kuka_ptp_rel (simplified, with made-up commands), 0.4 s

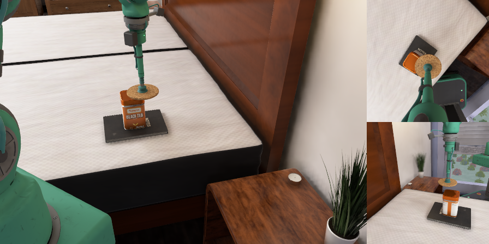R joints -17 28 26 73 -18 63 0, 640 172 205, 0 -1 -100, 0 -100 1, 0. Torso joints 391. Camera -56 -382 674, 72 42 -55, 51 -86 0

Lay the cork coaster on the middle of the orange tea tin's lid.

PTP_REL {A1 -4.12, A2 6.05, A3 -1.20, A4 -5.56, A5 -0.26, A6 0.85, A7 3.84}
